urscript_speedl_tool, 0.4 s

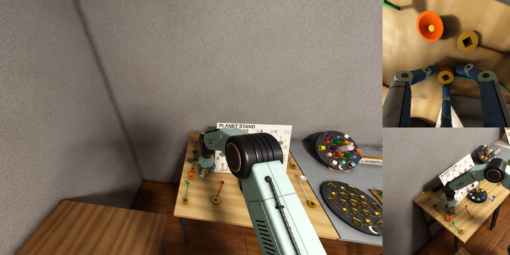R 82 716 499, 0 100 -1, 37 1 93, 46, tips 0 -31 146, 27 15 146, -27 16 147. Base. Camera 733, 0 61 79, 100 0 0

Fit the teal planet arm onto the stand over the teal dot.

speedl(in_tool([0.000, 0.000, 0.000, 0.00, 0.00, 0.00]), a=5)
rq_move(231)
set_thumb([0.000, 0.028, 0.000])
set_index([-0.024, -0.014, 0.001])
set_middle([0.024, -0.014, 0.000])
set_base([0.000, 0.000, 0.000])
